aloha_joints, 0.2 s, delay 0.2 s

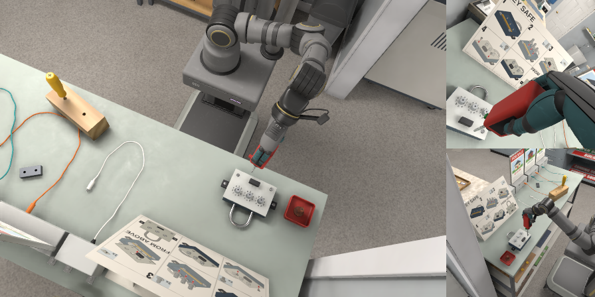R joints -97 78 -120 92 67 82 12, 433 264 243, 1 1 -100, 97 -26 1, 36, tips 8 16 107, 18 64 107, 3 65 108. Torso joints 528. Base. Camera 779 216 990, -39 -7 -92, -39 92 9
[-1.697, 1.356, -2.097, 1.603, 1.173, 1.436, 0.209, 0.45, 0.008, 0.016, 0.107, 0.018, 0.064, 0.107, 0.003, 0.065, 0.108, 0.528, 0.000, 0.000, 0.000]

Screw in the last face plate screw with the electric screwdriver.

[-1.521, 1.365, -2.073, 1.133, 1.110, 1.639, 0.728, 0.26, 0.009, 0.040, 0.101, 0.017, 0.049, 0.105, 0.004, 0.054, 0.105, 0.527, 0.000, 0.000, 0.000]
